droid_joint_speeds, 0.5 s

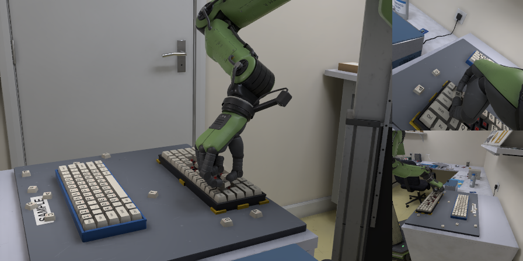R joints -45 58 133 -59 86, 296 -337 44, 7 10 -99, 85 -53 1, 5, tips 18 31 106, 19 59 108, 6 44 68, -10 42 60. Torso joints 790. Base. Camera 1003 -131 364, -90 -33 -28, -35 94 1

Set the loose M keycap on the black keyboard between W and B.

[0.00, -0.01, 0.01, -0.02, -0.02, 0.97, 0.000, 0.000, 0.000, 0.000, 0.000, 0.000, 0.000, 0.000, 0.000, 0.000, 0.000, 0.000, 0.000, 0.000, 0.000, -0.003]
